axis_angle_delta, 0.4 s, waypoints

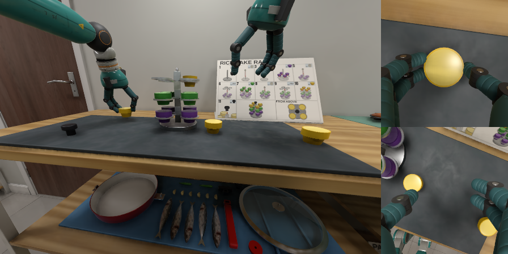R 548 -208 186, 36 6 -93, 17 -99 0, 69, tips 0 -44 145, 12 42 147, -12 43 147. L 734 198 59, 36 -6 -93, -18 -98 0, 44, tips 0 31 145, 12 -30 146, -12 -30 146. Camera 194 -10 142, 95 -10 -30, -11 -99 0

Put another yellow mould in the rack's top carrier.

right position: -8.6 -11.6 -7.8; rotation: -0.01 0.02 1.00 17.0; gripper: 7.0; thumb: 0.0 0.0 0.0; index: 0.0 0.0 0.0; middle: 0.0 0.0 0.0
left position: -6.3 -7.3 11.5; rotation: 0.15 0.98 0.16 0.3; gripper: 2.9; thumb: 0.0 -0.9 -0.2; index: 0.0 0.8 -0.2; middle: 0.0 0.8 -0.2
